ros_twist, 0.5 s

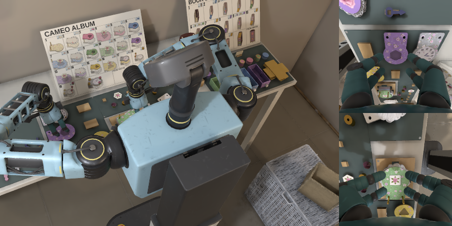R 360 -44 65, 0 -13 -99, -100 1 0, 32, tips 19 -24 109, 19 24 109, -19 24 109, -19 -25 109. L 417 262 69, 0 -21 -98, 100 0 0, 48, tips 19 32 131, 19 -32 131, -19 -32 131, -19 32 131. Base. Camera -371 351 1204, 48 -36 -80, -46 -88 12

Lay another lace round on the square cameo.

right_twist: {linear: {x: 0.000, y: 0.000, z: 0.007}, angular: {x: 0.00, y: 0.00, z: 0.00}}
right_gripper: {position: 0.035}
right_thumb: {thumb_x: 0.000, thumb_y: -0.006, thumb_z: 0.007}
right_index: {index_x: 0.000, index_y: 0.007, index_z: 0.006}
right_middle: {middle_x: 0.000, middle_y: 0.004, middle_z: 0.006}
right_ring: {ring_x: 0.000, ring_y: -0.004, ring_z: 0.007}
left_twist: {linear: {x: 0.000, y: 0.000, z: 0.000}, angular: {x: 0.00, y: 0.00, z: 0.00}}
left_gripper: {position: 0.049}
left_thumb: {thumb_x: 0.000, thumb_y: 0.000, thumb_z: 0.000}
left_index: {index_x: 0.000, index_y: 0.000, index_z: 0.000}
left_middle: {middle_x: 0.000, middle_y: 0.000, middle_z: 0.000}
left_ring: {ring_x: 0.000, ring_y: 0.000, ring_z: 0.000}
cmd_vel: {linear: {x: 0.000, y: 0.000}, angular: {z: 0.000}}
